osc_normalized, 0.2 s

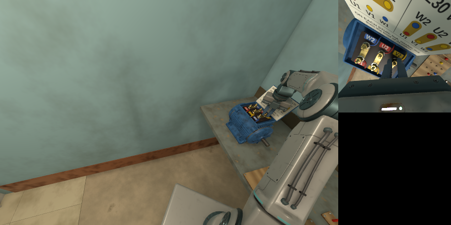R 672 -131 206, 1 0 -100, -29 -96 0, 12. Base. Camera -2 181 749, 64 26 -73, 38 -92 0

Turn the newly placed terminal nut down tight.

[0.000, 0.000, 0.000, 0.007, -0.003, -0.710, 0.99, 0.000, 0.000, 0.000]
